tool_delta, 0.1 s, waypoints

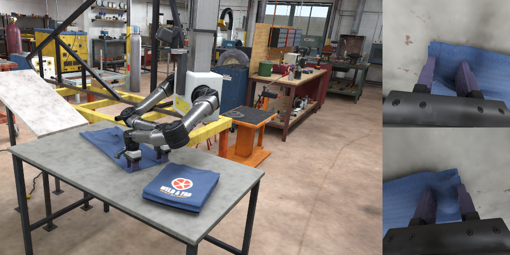R -114 744 1590, 0 100 -1, 66 0 -75, 37. L -259 744 1464, 0 100 0, -66 0 75, 37. Base. Camera 762, 2 32 95, 100 -7 0

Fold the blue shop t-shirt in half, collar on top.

R500497502501500500495 L499502502500500500495
